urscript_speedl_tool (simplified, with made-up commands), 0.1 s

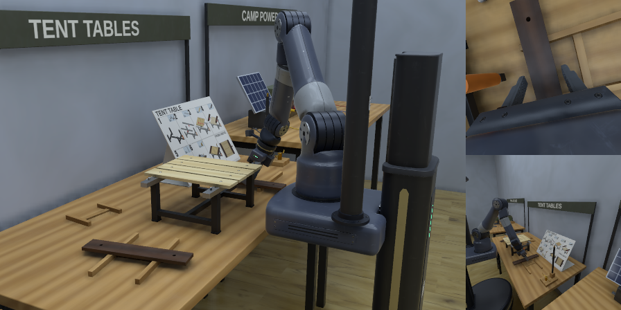R 61 528 1675, -39 90 17, 43 2 90, 68. Base. Camera 563, 0 26 97, 100 0 0

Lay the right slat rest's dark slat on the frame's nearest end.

speedl(in_tool([0.000, 0.000, 0.000, 0.00, 0.00, 0.00]), a=5)
rq_move(97)
set_base([0.000, 0.000, 0.00])
